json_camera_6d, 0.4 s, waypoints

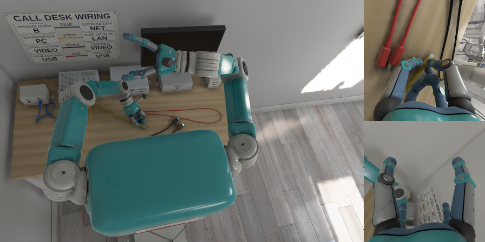R -142 -177 701, -100 -9 -4, 6 -87 48, 126, tips 0 -73 123, 72 0 123, 0 72 123, -72 0 123. L -210 10 1285, 38 76 52, 91 -22 -34, 0, tips 0 15 123, 14 0 125, 0 17 79, -10 0 125. Base. Camera 1196, 15 -44 -89
{"right": {"position": [-0.142, -0.177, 0.701], "rotation": [0.081, -0.480, -0.874, 0.055, -0.873, 0.485], "gripper": 0.126, "thumb": [0.000, -0.073, 0.123], "index": [0.072, 0.000, 0.123], "middle": [0.000, 0.072, 0.123], "ring": [-0.072, 0.000, 0.123]}, "left": {"position": [-0.210, 0.010, 1.285], "rotation": [0.139, -0.607, 0.782, 0.915, -0.224, -0.336], "gripper": 0.000, "thumb": [0.000, 0.015, 0.123], "index": [0.014, 0.000, 0.125], "middle": [0.000, 0.017, 0.079], "ring": [-0.010, 0.000, 0.125]}, "base": [0.000, 0.000, 0.000]}

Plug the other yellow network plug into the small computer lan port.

{"right": {"position": [-0.142, -0.177, 0.701], "rotation": [0.081, -0.481, -0.873, 0.055, -0.873, 0.485], "gripper": 0.126, "thumb": [0.000, -0.073, 0.123], "index": [0.072, 0.000, 0.123], "middle": [0.000, 0.072, 0.123], "ring": [-0.072, 0.000, 0.123]}, "left": {"position": [-0.209, 0.009, 1.287], "rotation": [0.154, -0.655, 0.740, 0.909, -0.200, -0.366], "gripper": 0.000, "thumb": [0.000, 0.015, 0.123], "index": [0.013, 0.000, 0.123], "middle": [0.000, 0.017, 0.079], "ring": [-0.004, 0.000, 0.121]}, "base": [0.000, 0.000, 0.000]}
